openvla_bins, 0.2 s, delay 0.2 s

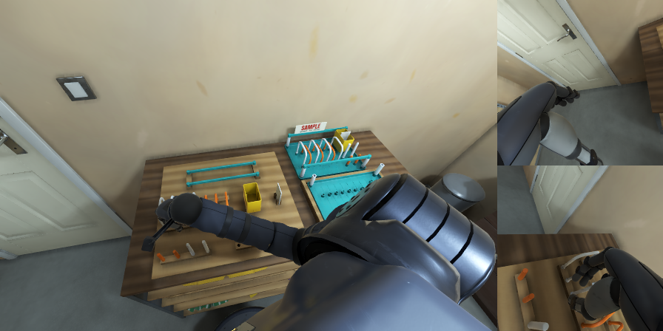R -234 190 643, 0 66 75, -81 -44 39, 20, tips 15 29 124, 24 64 125, 6 64 125, -10 40 66, -21 39 60. L -464 240 227, 0 66 75, 66 56 -49, 96, tips 15 12 123, 21 -106 124, 4 -106 125, -13 -107 122, -28 -104 102. Base. Head -41 49. Camera 759, 0 -66 -75

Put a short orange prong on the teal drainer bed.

116 150 132 130 127 127 54 128 128 128 128 128 128 128 128 128 128 128 128 128 128 128 128 128 128 128 128 128 255 128 128 128 128 128 128 128 128 128 128 128 128 128 128 128 128 128 128 128 128
